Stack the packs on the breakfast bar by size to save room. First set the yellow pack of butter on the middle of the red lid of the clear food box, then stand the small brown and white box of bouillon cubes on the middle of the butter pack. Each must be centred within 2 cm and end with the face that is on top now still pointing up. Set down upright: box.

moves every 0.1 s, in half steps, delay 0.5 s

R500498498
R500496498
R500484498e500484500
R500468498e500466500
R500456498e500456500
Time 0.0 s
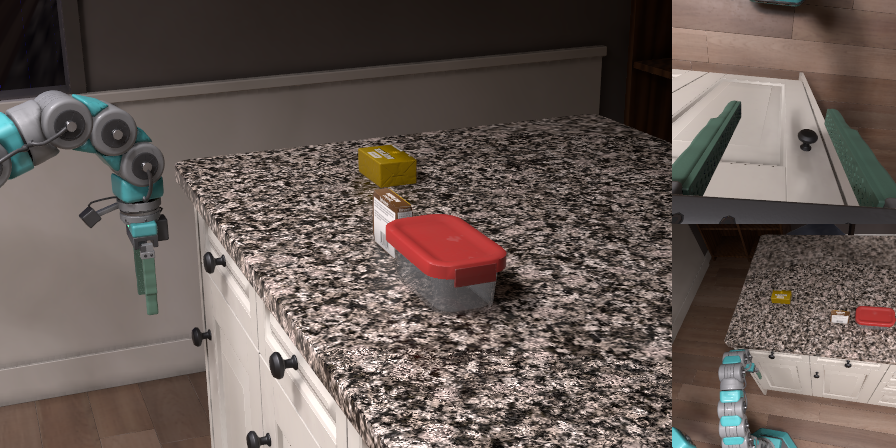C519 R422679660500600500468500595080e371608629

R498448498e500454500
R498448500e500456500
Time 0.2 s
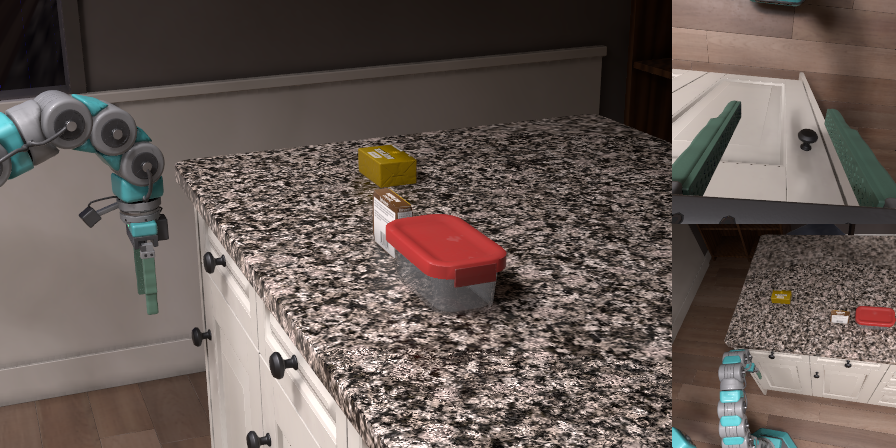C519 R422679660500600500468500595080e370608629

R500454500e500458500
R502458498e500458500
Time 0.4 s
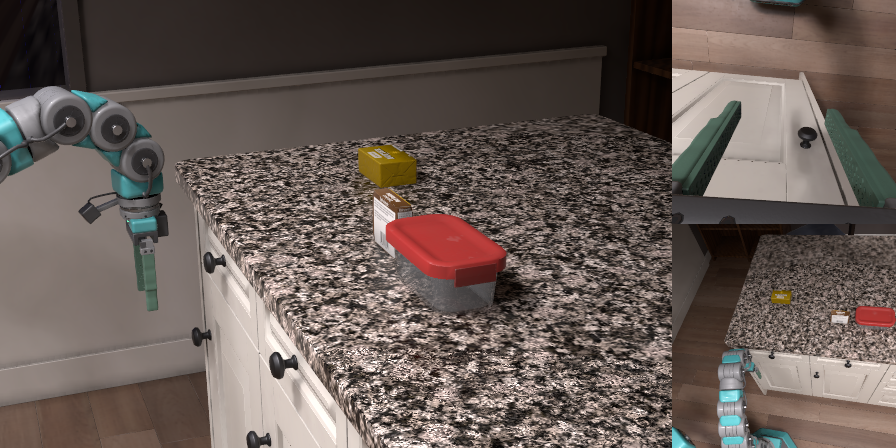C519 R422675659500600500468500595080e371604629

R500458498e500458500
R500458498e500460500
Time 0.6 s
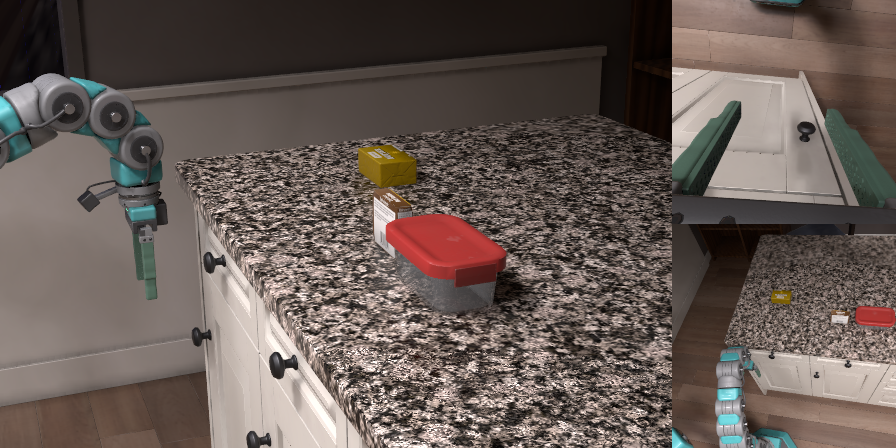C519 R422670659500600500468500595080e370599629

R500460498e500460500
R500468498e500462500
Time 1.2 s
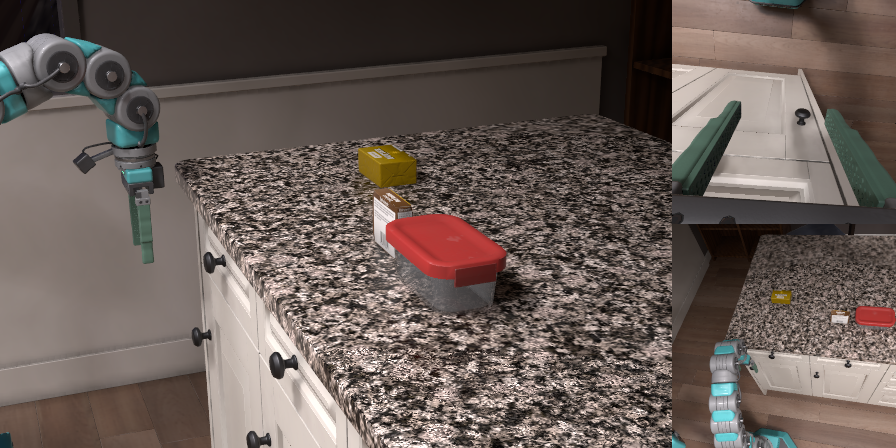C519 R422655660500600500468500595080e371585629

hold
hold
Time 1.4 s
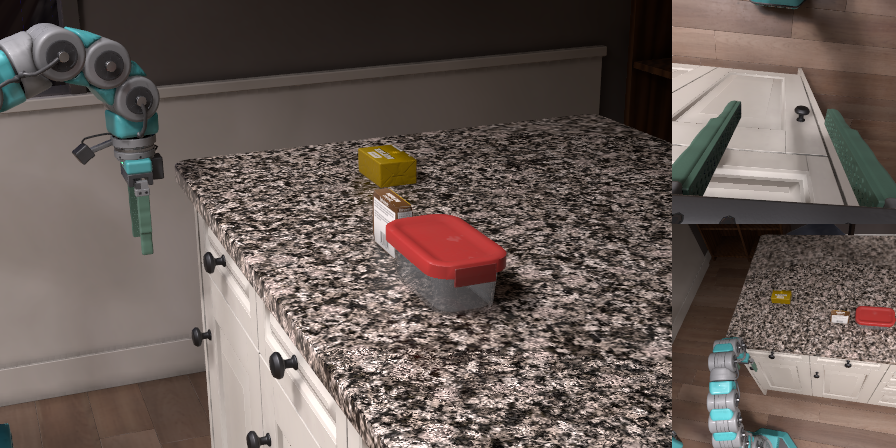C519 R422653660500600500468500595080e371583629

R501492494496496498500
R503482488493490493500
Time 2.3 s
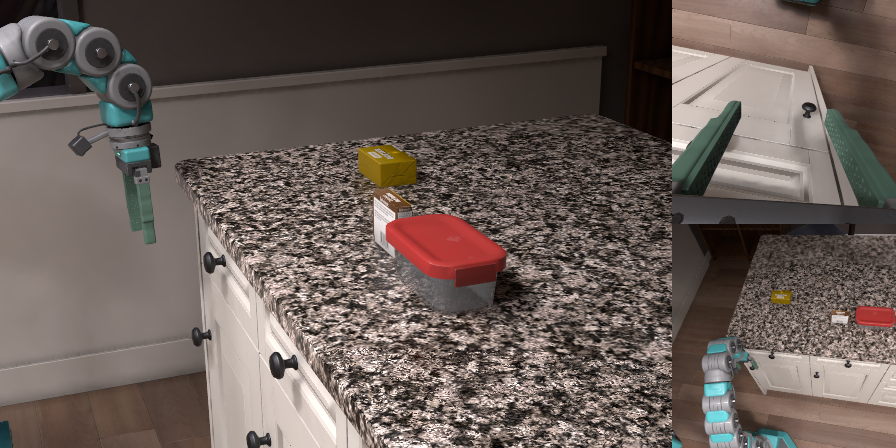C519 R423648657508599493458510590080e368581631

R538442483465462489500
R543446486463464492500
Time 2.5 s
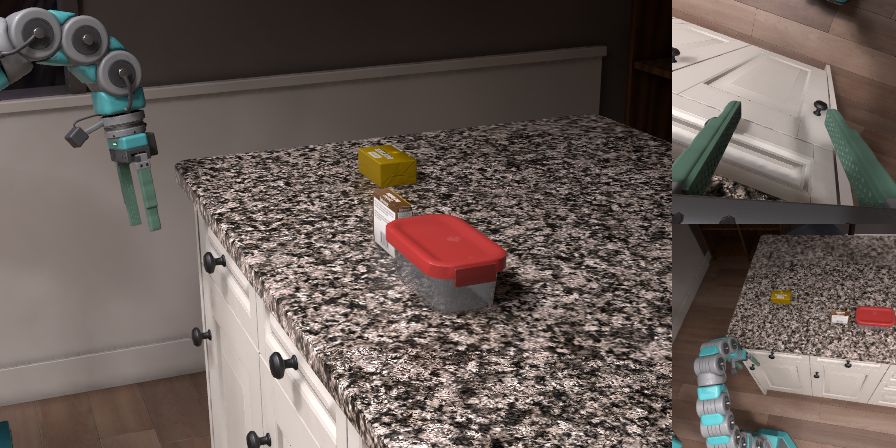C519 R426642654519597483445525580080e361580635

R549448491462464496500
R555452493462462498500
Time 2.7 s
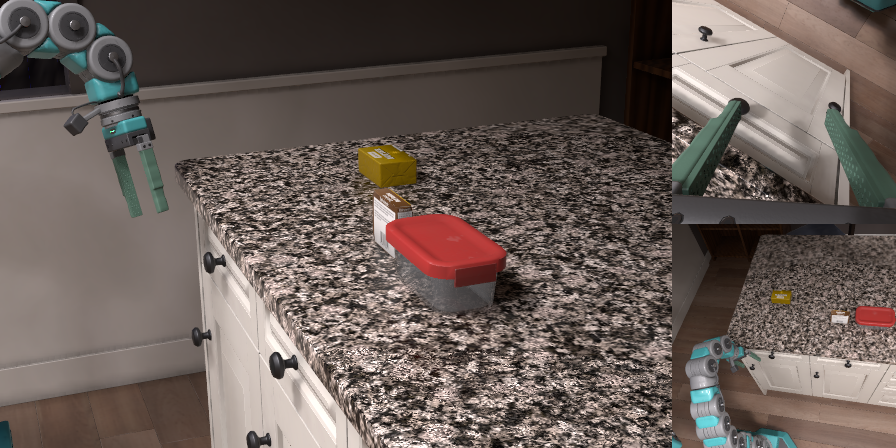C519 R429635651529592475436538567080e358579638

R559456495462462500500
R564458500459464504500
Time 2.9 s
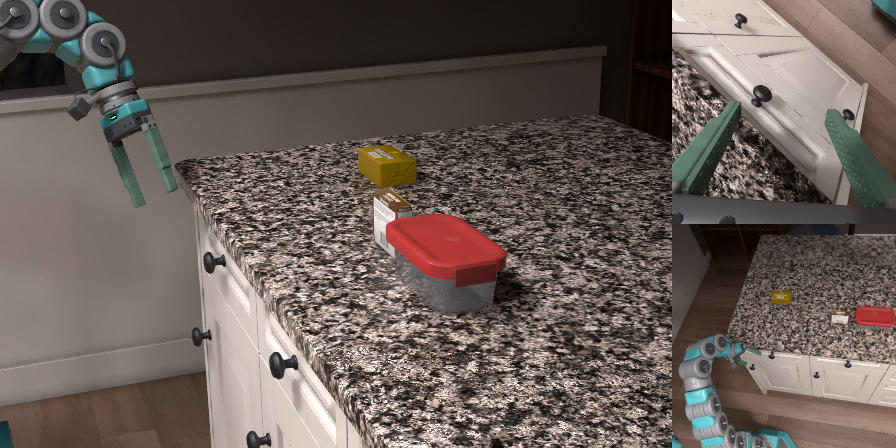C519 R432630650535588470431547555080e358579639

R572462505459466504500
R576468507461466504500
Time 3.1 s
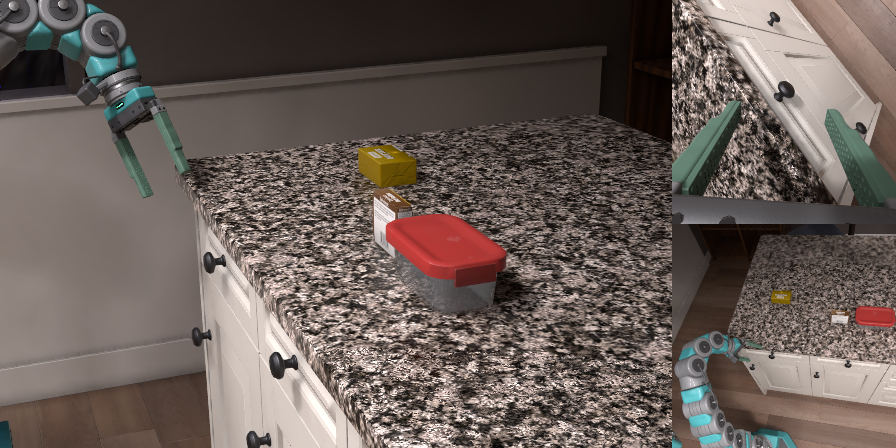C519 R438623649543581461424556533080e359580645

R576470507461466506500
R581476510459466508500
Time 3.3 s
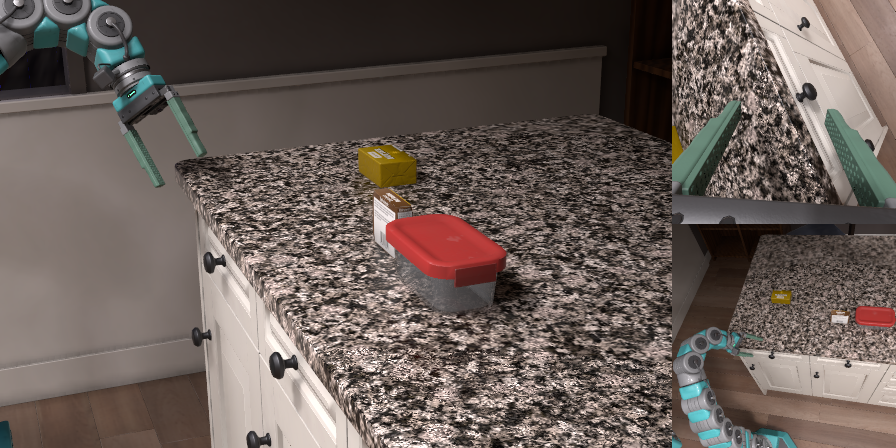C519 R445618649549575457421559513080e361580648

R585480512459466508500
R587482514459466508500
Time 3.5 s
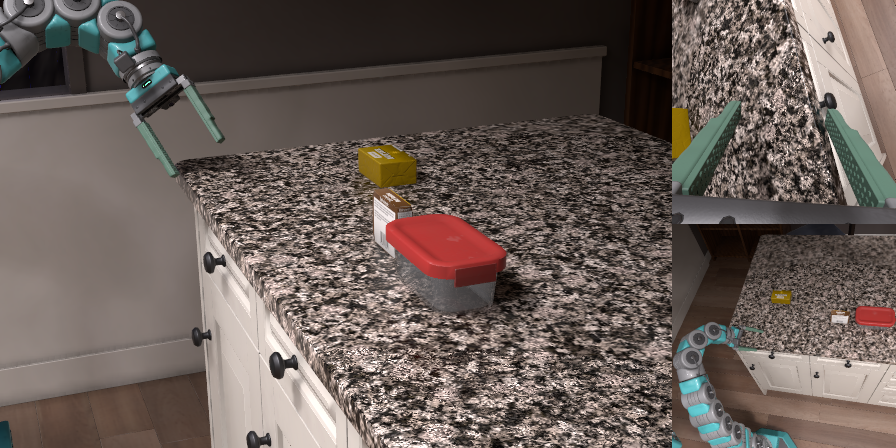C519 R453613650554569452419558493080e366582653

R589484516459466508500
R591486519459466508500
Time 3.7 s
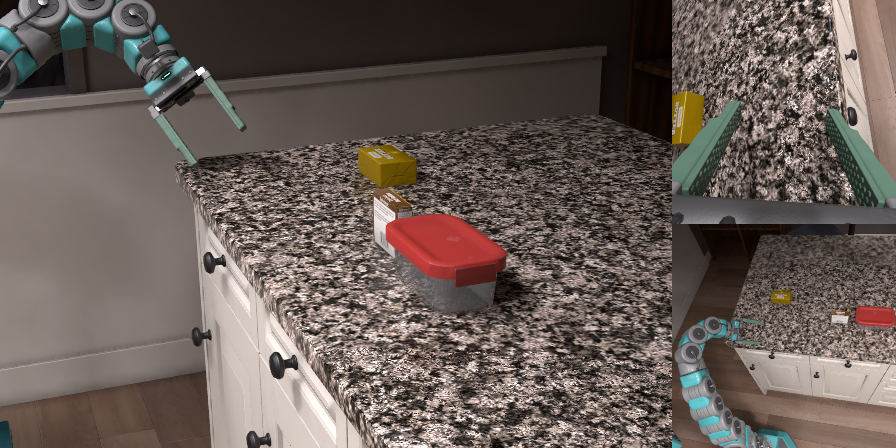C519 R459611650557565450419555479080e368582655

R593490519459468508500
R595494519459468508500
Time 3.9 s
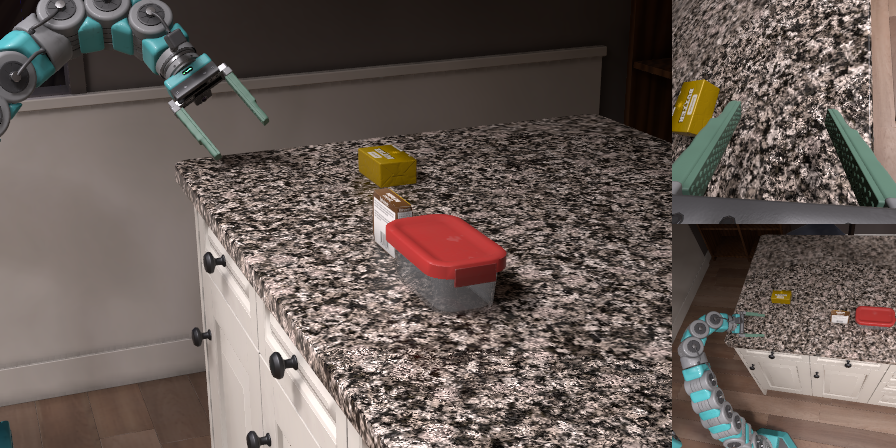C519 R470608653562558447422545456080e377585660

R594492521459466508500
R594496521457468508500
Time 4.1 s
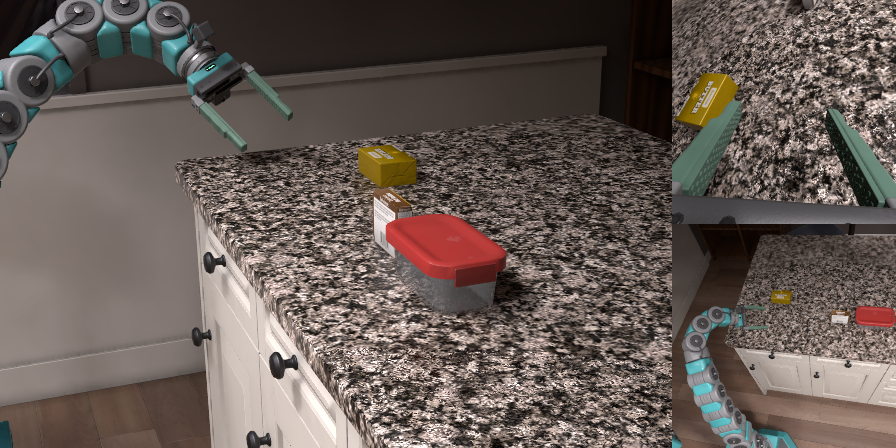C519 R478607654566553447425536444080e380587662

R596498523457468506500
R592498521461468506500
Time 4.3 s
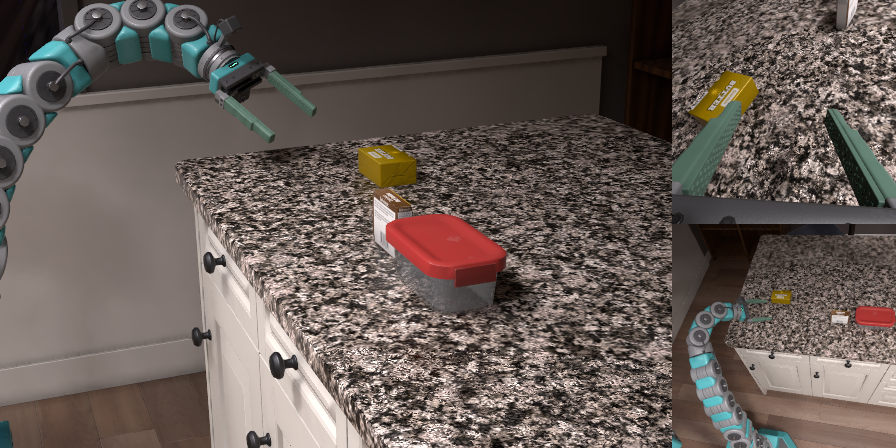C519 R488605657570548447432524430080e386589665

R587498520463470507500
R571498517470476503500
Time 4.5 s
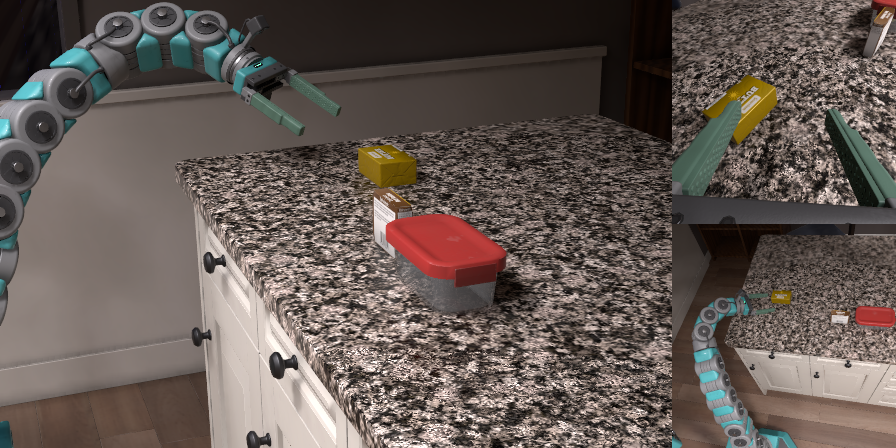C519 R501604660576541450443505418080e396594668

R557500515476480502500
R539502508482484502500
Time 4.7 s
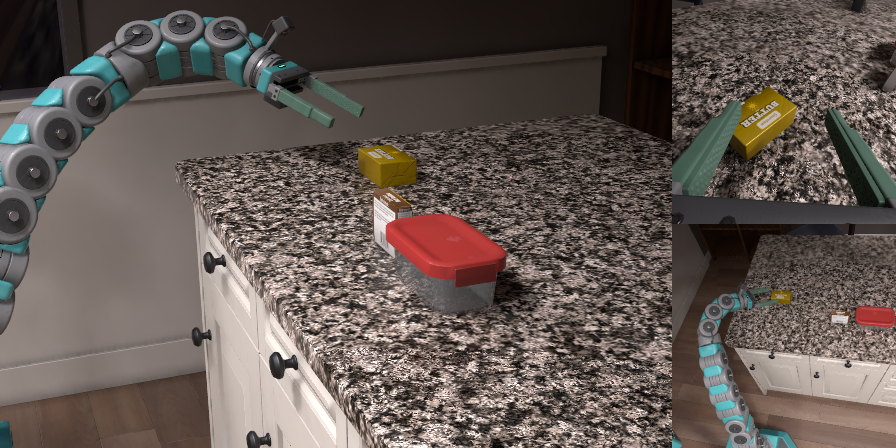C519 R509604663580536451450493414080e400596669

R524498502488490499500
R510494499496494498500
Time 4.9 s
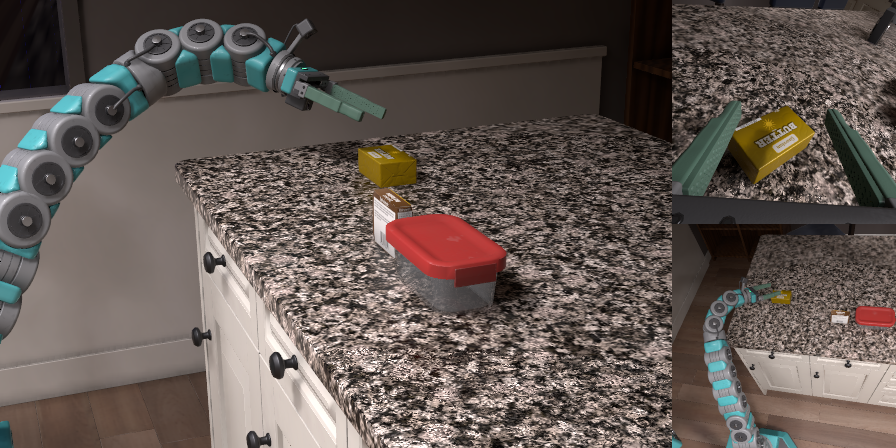C519 R521604666585531457463475410080e410601670

R502498496500498500500
hold
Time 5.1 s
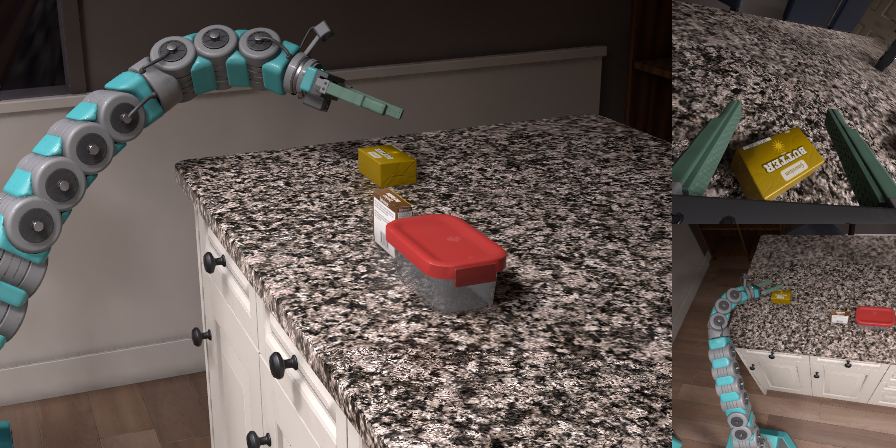C519 R527604668587528460470466411080e414604670

hold
hold
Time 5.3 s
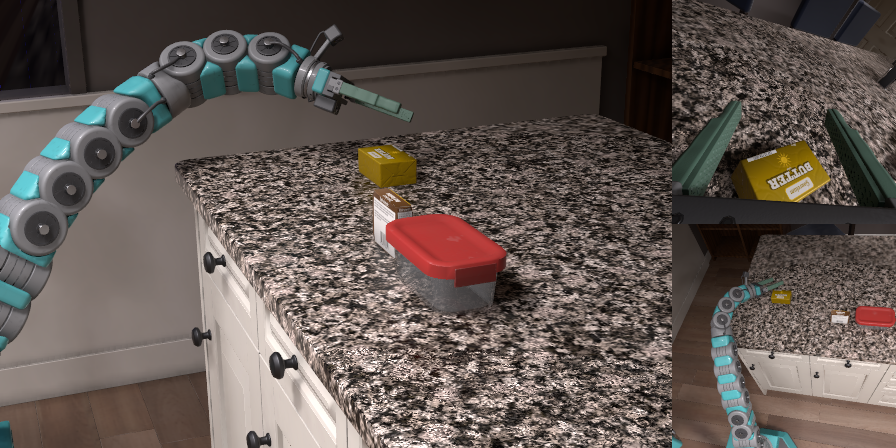C519 R530604669589526462474461412080e415605670

hold
hold
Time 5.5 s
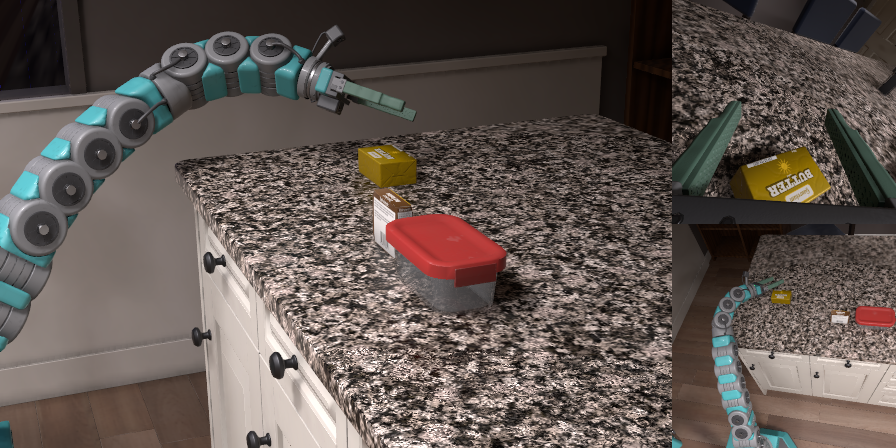C519 R531604669589526463474461411080e416604670

R498498496
hold
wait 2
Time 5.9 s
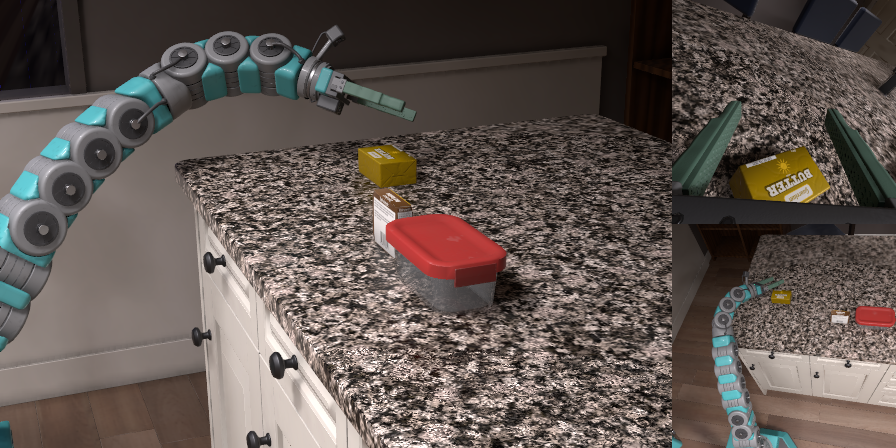C519 R531604669589526463474461411080e416604669

R496502496500502500500
R492508495500506500500
R488520495500512500500
R486530495500516500500
R490538495500514500500
R493544493500512500500
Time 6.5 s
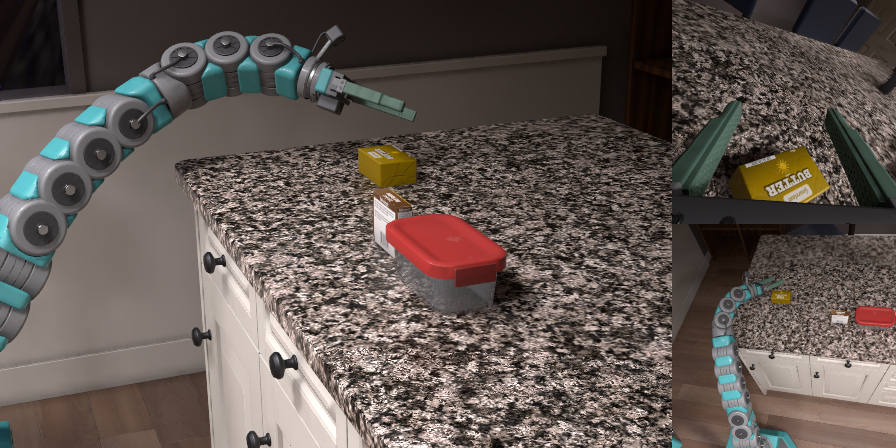C519 R531604669589526463474461411080e415604669

R485538489
R475526484
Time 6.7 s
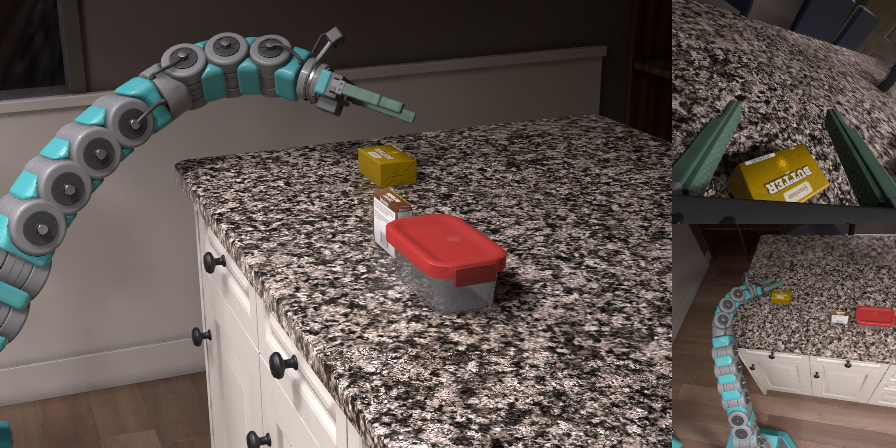C519 R530606668588526460471461412080e415606671

R466512477
R462504474
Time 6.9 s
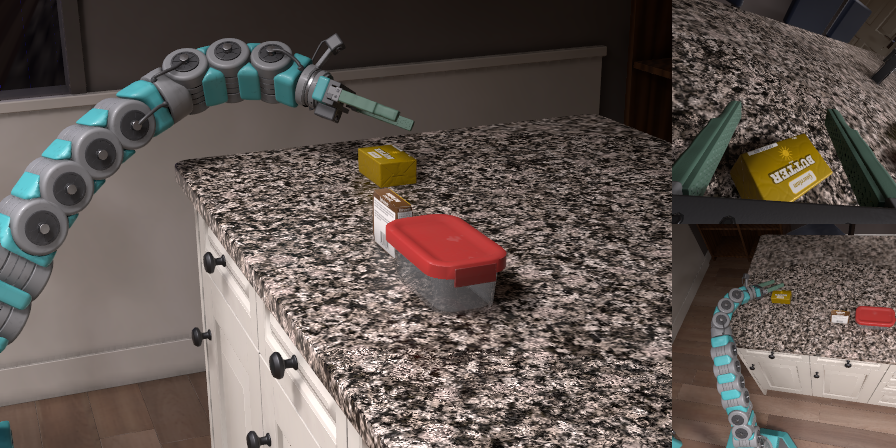C519 R529609668586526456467461414080e416607673

R457500468
R457498468
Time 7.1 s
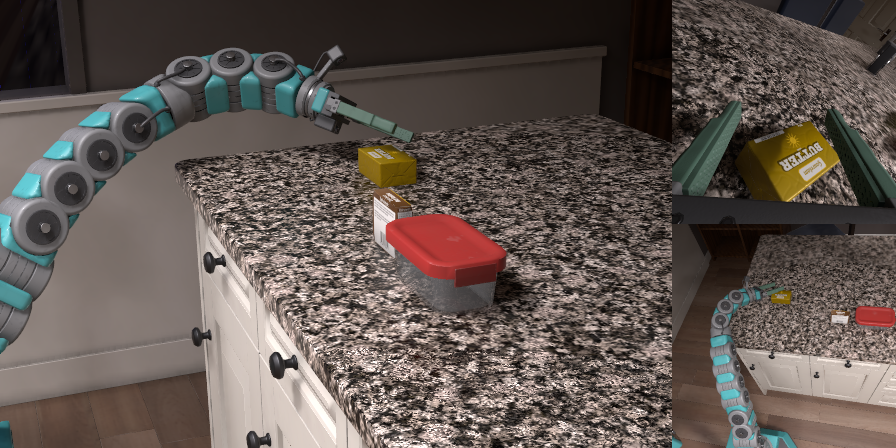C519 R528615667584526451463461416080e414608674

R460500472
R462498474e466478479
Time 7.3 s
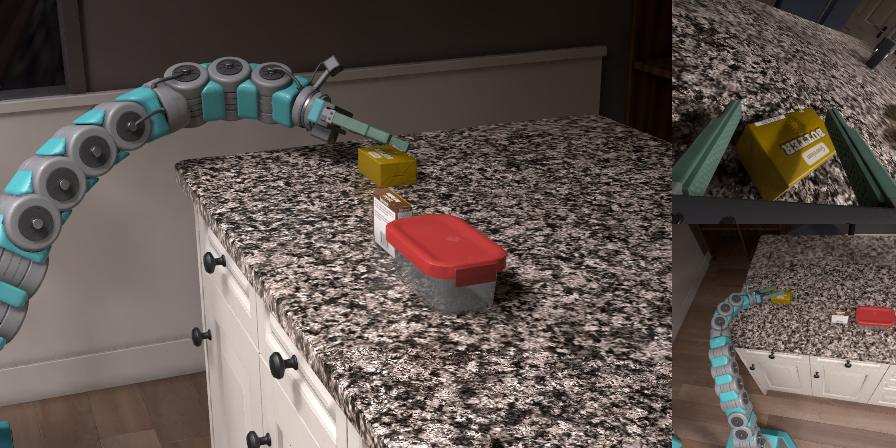C519 R525617665584525451463461416080e410606672

R470500477
R475498484
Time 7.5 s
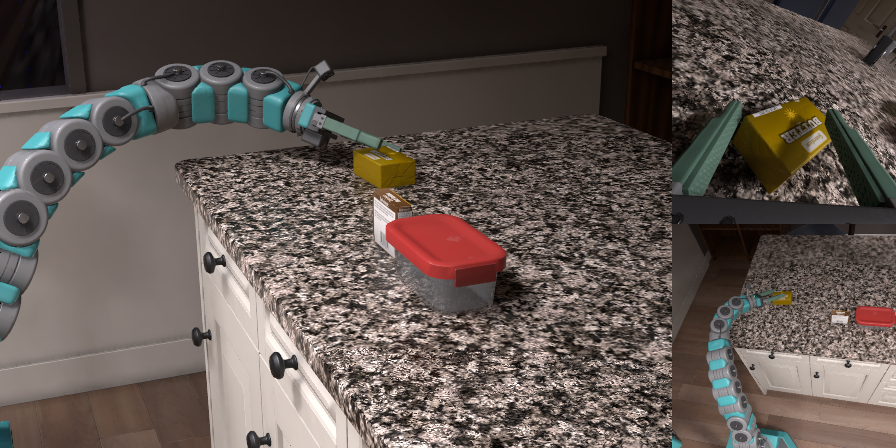C519 R521618664584525451463461416080e408604671

R483500486
R489498491
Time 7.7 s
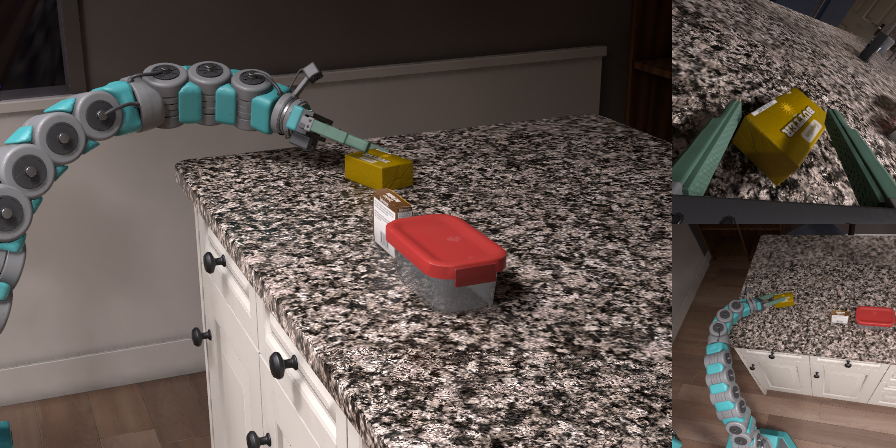C519 R516618659584525451463461416080e400601668

R495498493
hold
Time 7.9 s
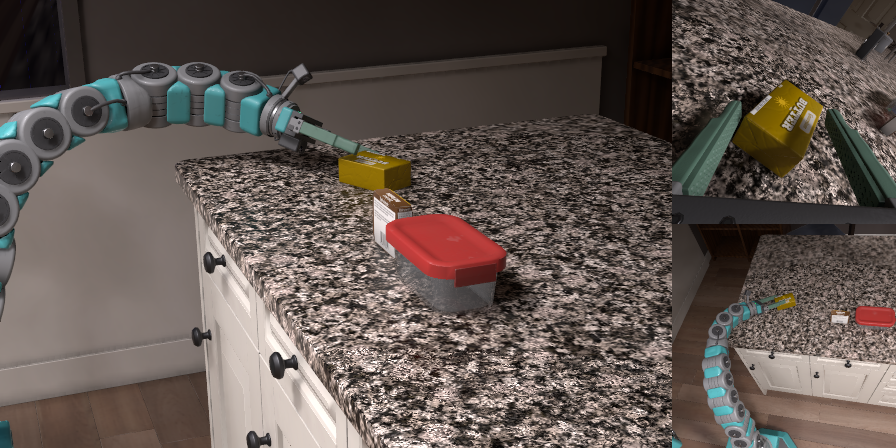C519 R513618657584525451463461416080e398600666

hold
R502498496504502498500
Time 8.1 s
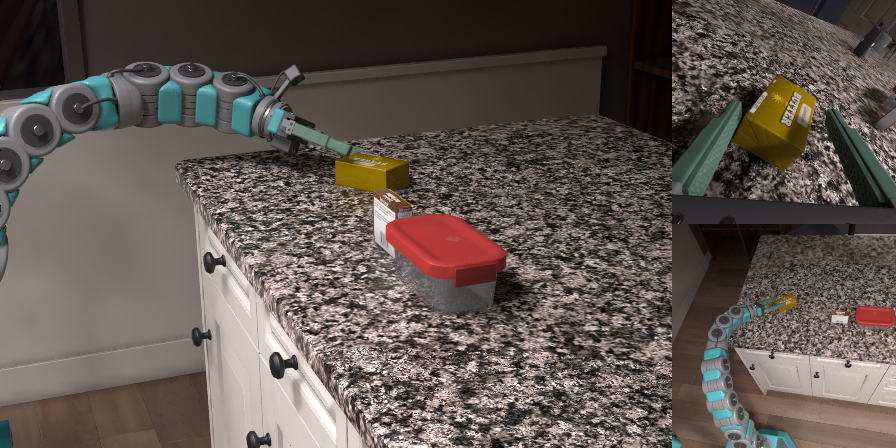C519 R510618656584525452463461416080e395598665

R509500495506504497500
R513502493510506497500
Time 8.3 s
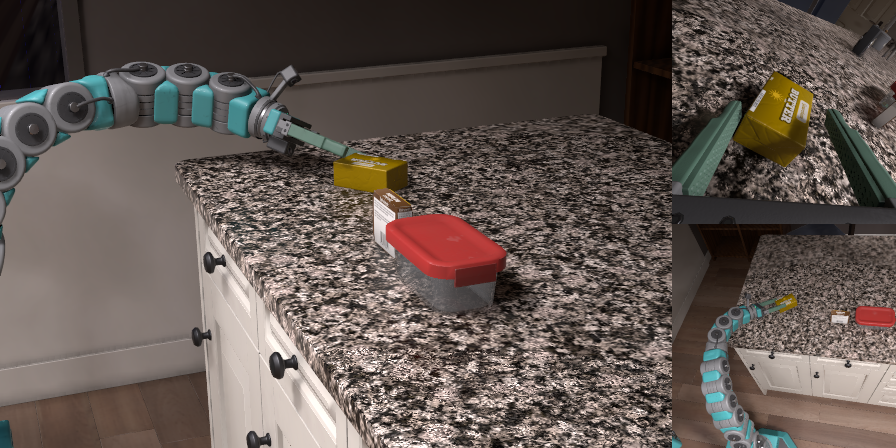C519 R509618655584526451463461416080e394598664

R515504489517508494500
R513504485521510492500
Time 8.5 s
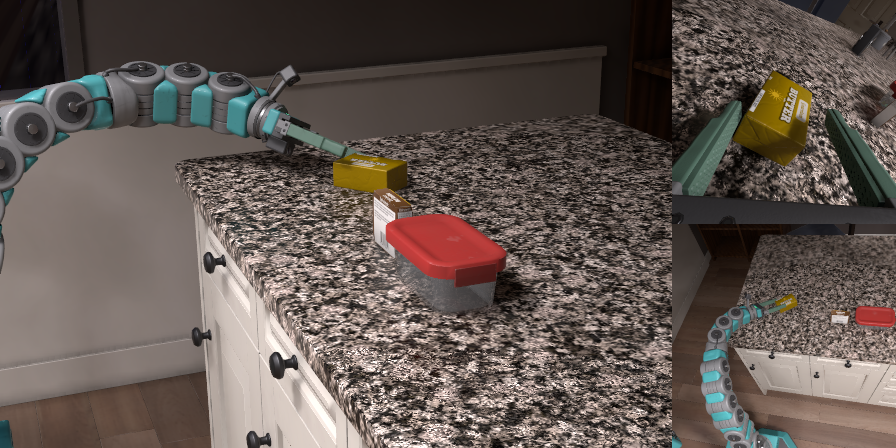C519 R509618654584526451463461416080e394598664

R513506485523512490500
R513506485523512490500
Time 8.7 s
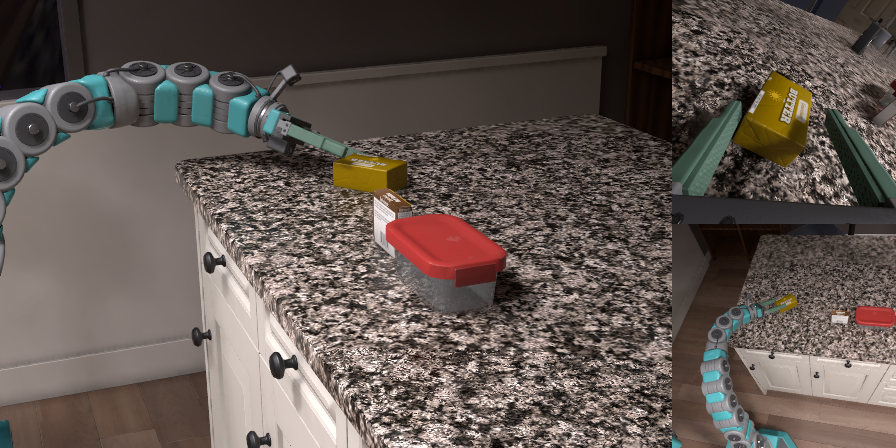C519 R509618654583526451462463415080e395598664

R513506485523512490500
R513506485521512492500
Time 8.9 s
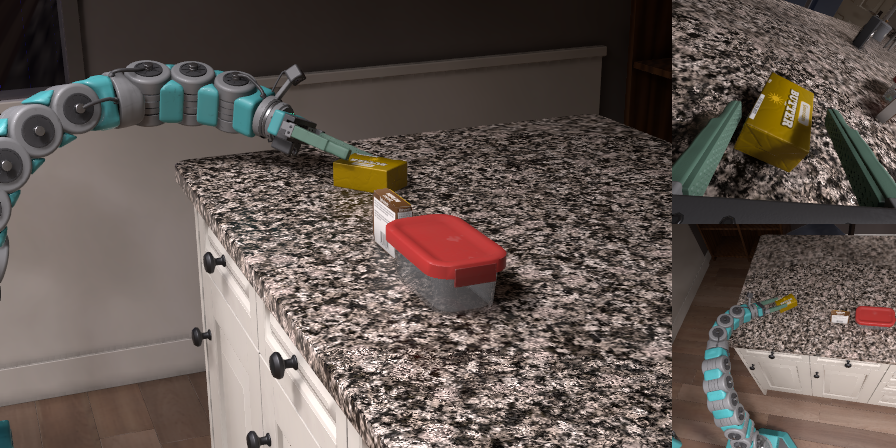C519 R512618653582528450458470415080e398598664

R513508485517510494500
R511510485513508495500
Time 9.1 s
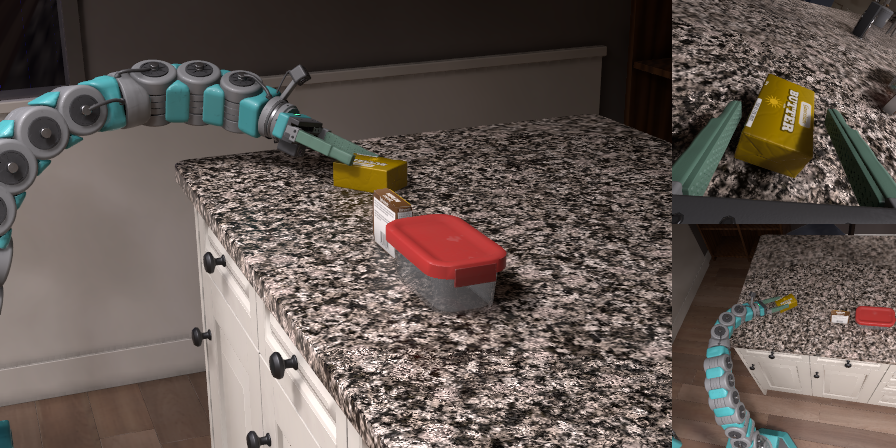C519 R513619652581529449455476414080e399599664

R511508485511504495500
R509504489506502497500
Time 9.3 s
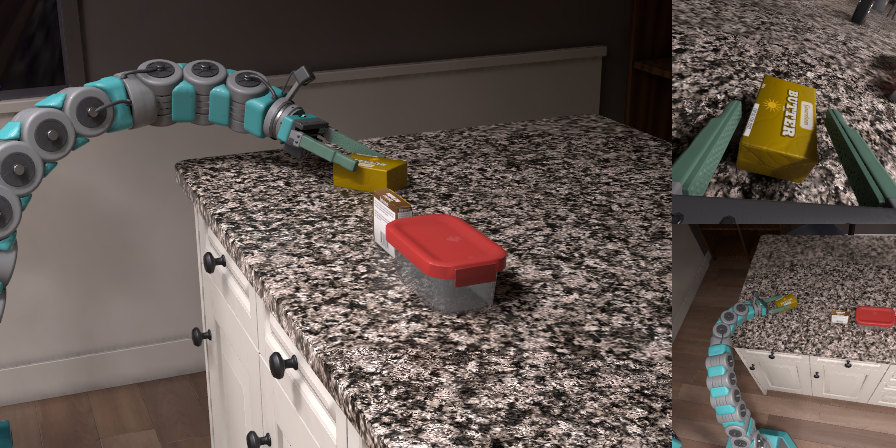C519 R515620651580531448450485415080e402599664

R505502490
R502502496
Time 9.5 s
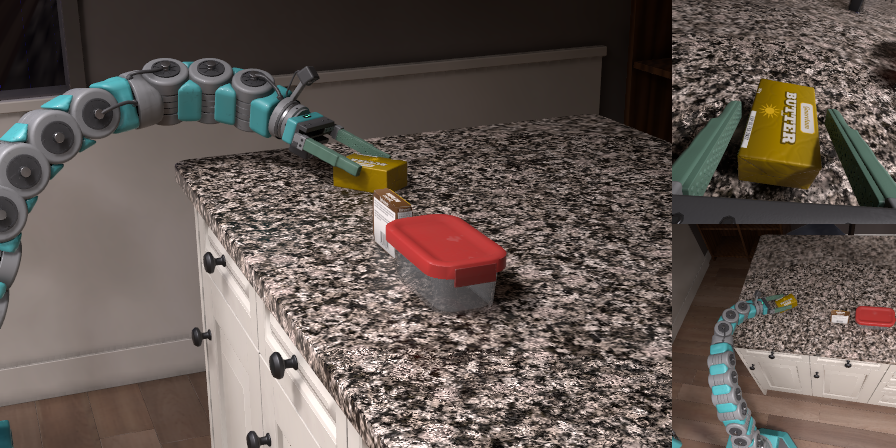C519 R516621650578533447446493416080e404600664

hold
R498498498500500500478
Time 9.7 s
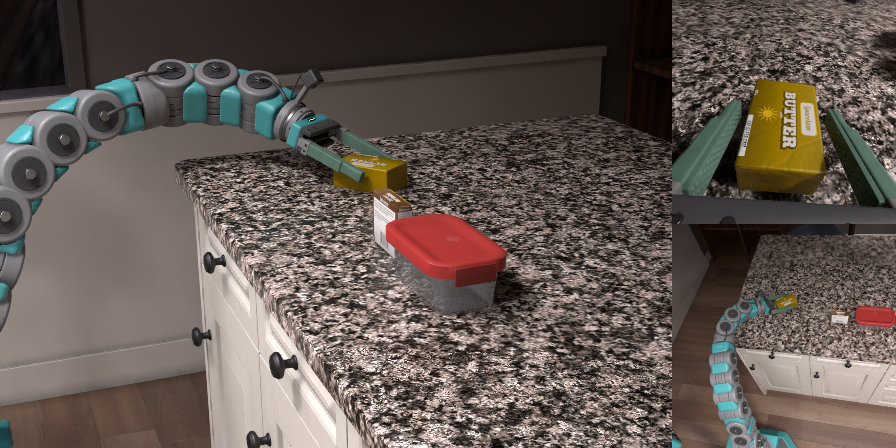C519 R518622648577534446444498417080e406600663

hold
hold
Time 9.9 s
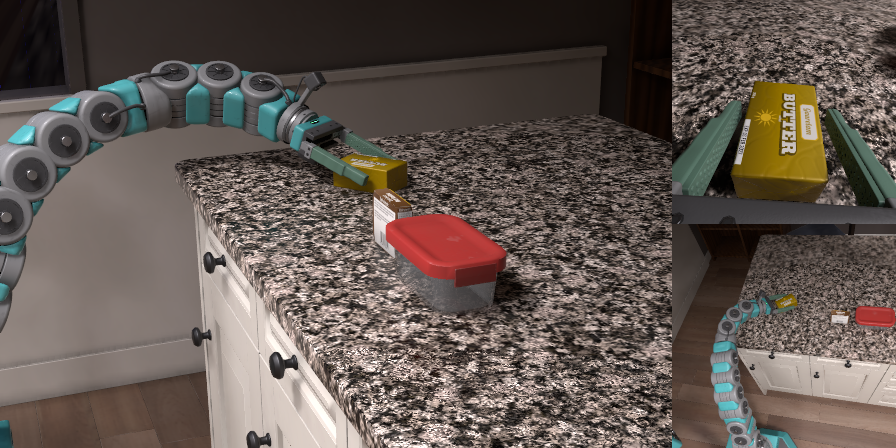C519 R519623647577534447443500418080e407601663

hold
hold
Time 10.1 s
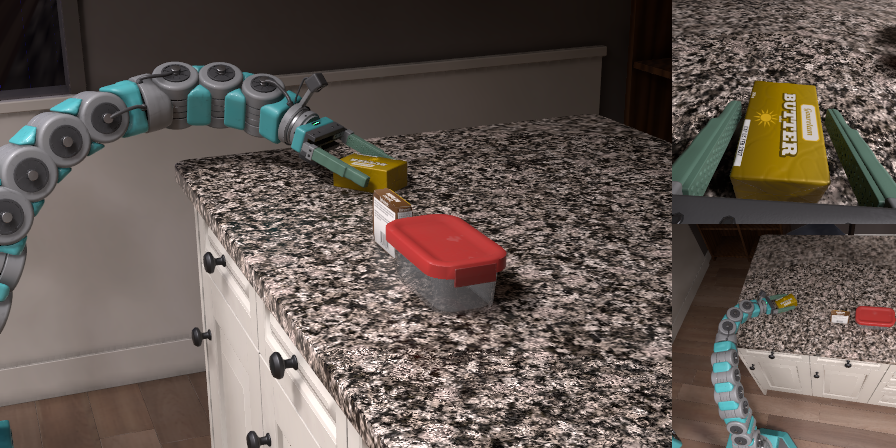C519 R519623647577534447443500418080e408601663

hold
hold
hold
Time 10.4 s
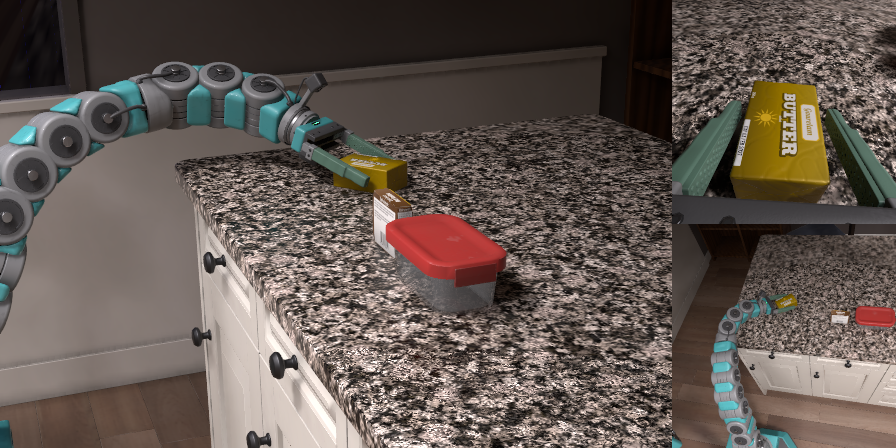C519 R519623647577534446443500418080e408601663

R498498498500500500496
hold
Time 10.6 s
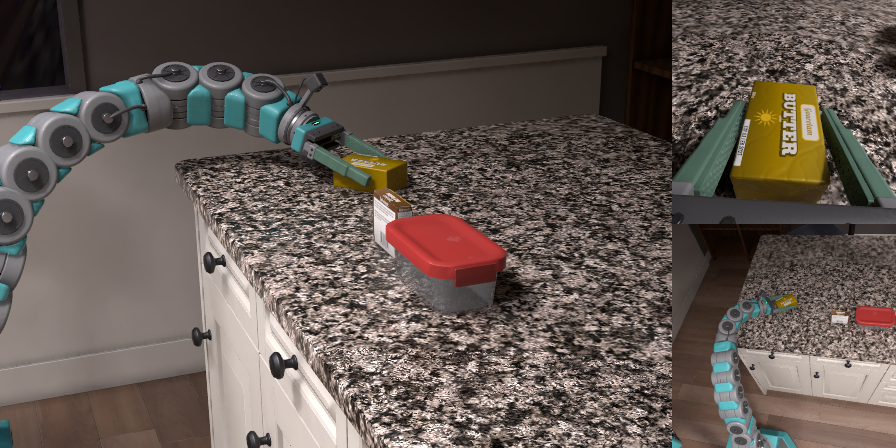C519 R519623647577534447443500418062e408601663

hold
hold
hold
